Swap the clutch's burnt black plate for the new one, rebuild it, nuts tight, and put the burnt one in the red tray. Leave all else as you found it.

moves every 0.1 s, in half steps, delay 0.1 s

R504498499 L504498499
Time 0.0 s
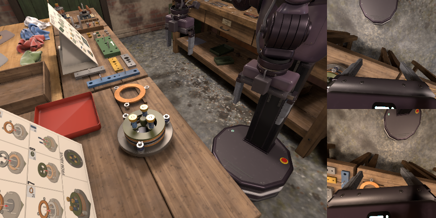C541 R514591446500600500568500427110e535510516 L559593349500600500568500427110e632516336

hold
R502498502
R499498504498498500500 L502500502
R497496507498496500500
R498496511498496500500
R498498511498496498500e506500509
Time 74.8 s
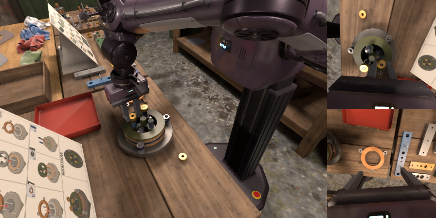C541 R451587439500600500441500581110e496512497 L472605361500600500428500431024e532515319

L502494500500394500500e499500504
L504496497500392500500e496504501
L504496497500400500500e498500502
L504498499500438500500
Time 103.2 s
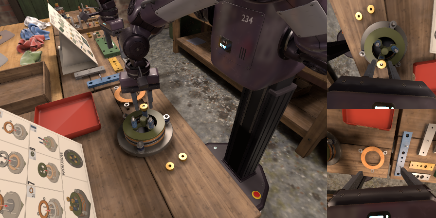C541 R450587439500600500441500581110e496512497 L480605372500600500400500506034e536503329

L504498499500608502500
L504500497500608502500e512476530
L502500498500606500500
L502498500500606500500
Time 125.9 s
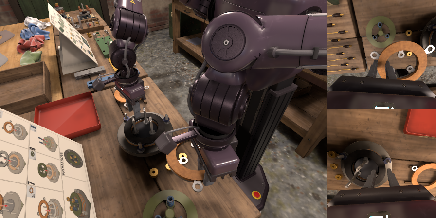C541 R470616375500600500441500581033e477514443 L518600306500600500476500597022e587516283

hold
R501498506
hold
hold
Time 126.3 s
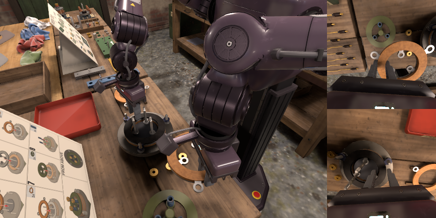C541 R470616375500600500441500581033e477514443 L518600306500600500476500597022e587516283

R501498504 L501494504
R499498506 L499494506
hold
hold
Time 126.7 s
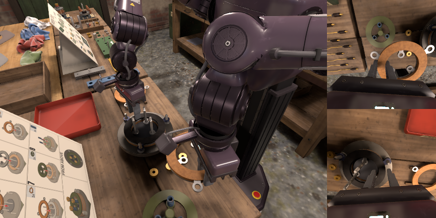C541 R470616376500600500441500581033e477514444 L518600306500600500476500597022e587516283

hold
hold
R503510504
R503520505
R501522504
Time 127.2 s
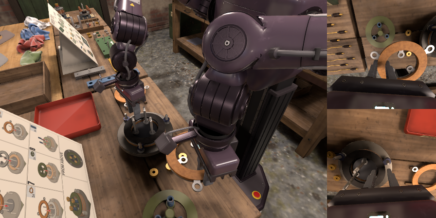C541 R470618376500600501441500581033e476516444 L518600306500600500476500597022e587516283

R500518502
hold
R503502504
R503498504498498500468
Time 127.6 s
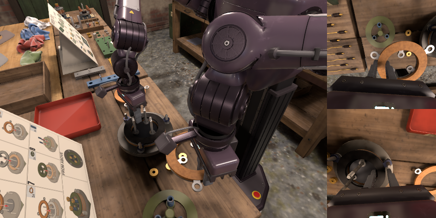C541 R470621376500600500441500581033e475517443 L518600306500600500476500597022e587516283

hold
R500498502500500500500
hold
hold
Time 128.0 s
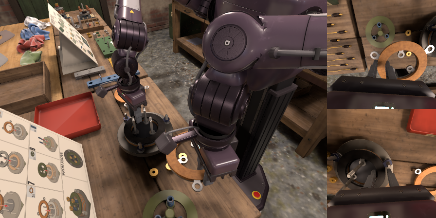C541 R470621376500600500441500581022e475517443 L518600306500600500476500597022e587516283

hold
hold
hold
R501486504
R501472504
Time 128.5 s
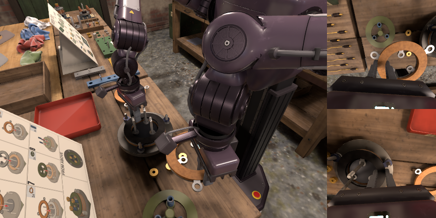C541 R470619376500600501441500581022e476517443 L518600306500600500476500597022e587516283

R500456502
R503446504e514472507
R503438504
R501434504
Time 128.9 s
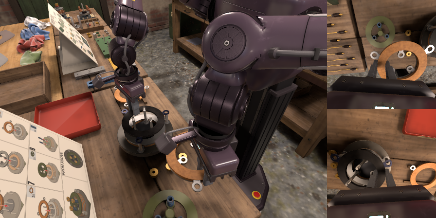C541 R470609376500600500441500581022e478511446 L518600306500600500476500597022e587516283

R497440507500502500500
R495452515500506500500 L501494504
R485472536498514498500
R472490556498520498500
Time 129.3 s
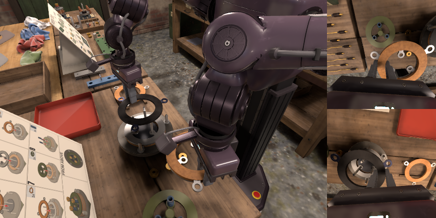C541 R468599380500600500445500584022e481507451 L518600306500600500476500597022e587516283

R461500579500526500500e500506559
R453500591500532500500e503508569
R452500595498536500500e504514573
R449502594500536500500e505518566
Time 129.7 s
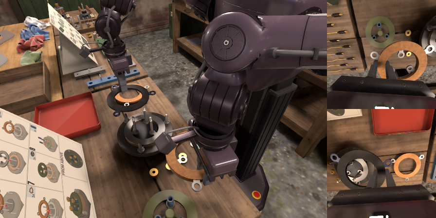C541 R458600398500600500467500594022e481509467 L518600306500600500476500597022e587516283

R441506583500538500500e502520549
R429510571500542500500e498520529
R416518547500546500500e487520498
R407524523500546500500
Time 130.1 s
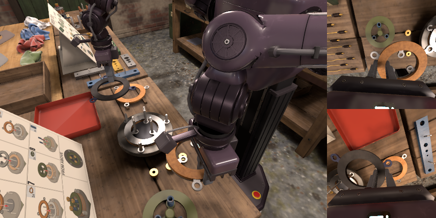C541 R442603414501600500499500600022e481513474 L518600307500600500476500597022e587516283

R403526495500544502500
R405528476498542502500
R409528465498540502500
R413528462498536502500
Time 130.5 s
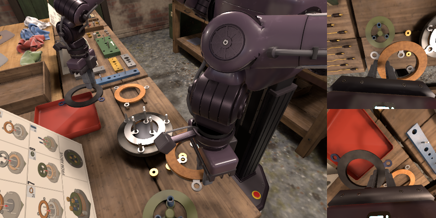C541 R417610409501600501535499594022e474520459 L517600306500600500476500597022e587516283

R426532466498530502500
R444536474498524502500
R470536483498514502500
R490530492
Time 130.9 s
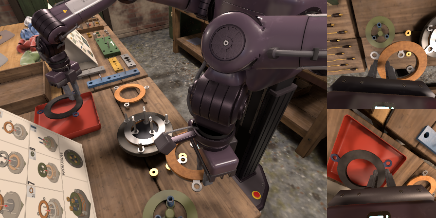C541 R406619405501600501549499587022e471531443 L517600306500600500476500597022e587516283

R502516498
R504502499498500500500
hold
hold
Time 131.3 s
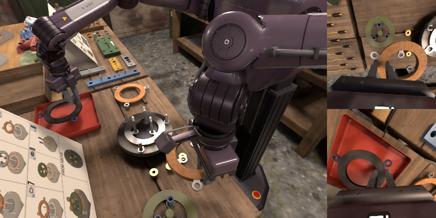C541 R406620404501600500549499587022e470532442 L518600306500600500476500597022e587516283

hold
hold
R506496501
hold
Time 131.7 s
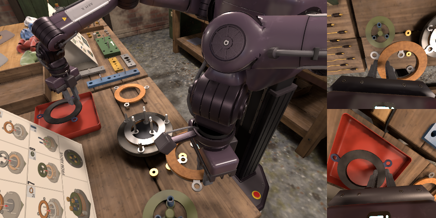C541 R406620404501600501549499587022e470532442 L518600306500600500476500597022e587516283

hold
hold
R503514504498500502500
R503532505
R503540505e494540491
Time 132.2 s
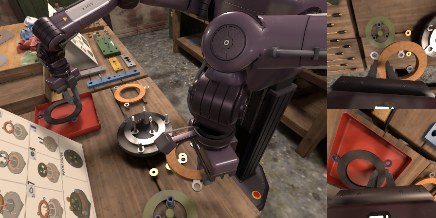C541 R406623404500600501549499587022e470534442 L518600306500600500476500597022e587516283

R501536504
R503528504
R504516501
R504510501
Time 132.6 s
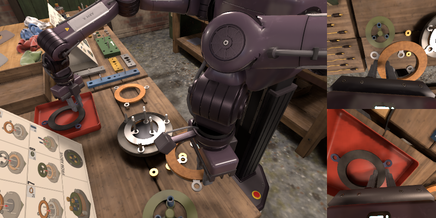C541 R406631404500600500549500587022e469540442 L517600306500600500476500597022e587516283

R503508504
R503504504
hold
hold
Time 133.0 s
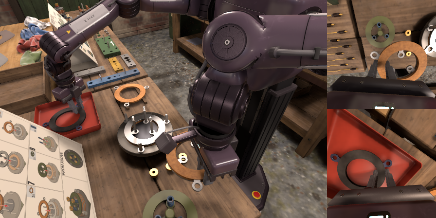C541 R406632404500600500549500587022e469540442 L518600306500600500476500597022e587516283

R502496502498500500500
hold
hold
hold
R505498503500500500514
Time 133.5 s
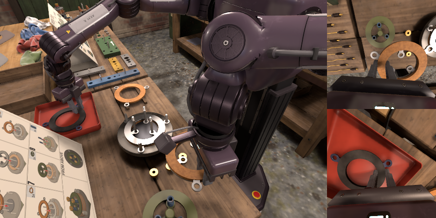C541 R406632404500600499549501587022e469540443 L518600306500600500476500597022e587516283

R505498503500500500511
hold
hold
hold
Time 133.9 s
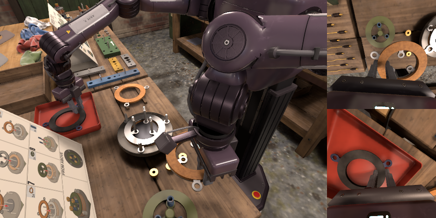C541 R406632404500600500549500587029e469540443 L518600306500600500476500597022e587516283

hold
hold
hold
R505480503
R505458503
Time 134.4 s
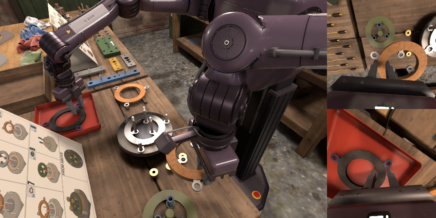C541 R406631404500600500549500587033e469539443 L518600306500600500476500597022e587516283

R505438503
R509430504502498500500
R522446516502486500500
R539470531500472500500
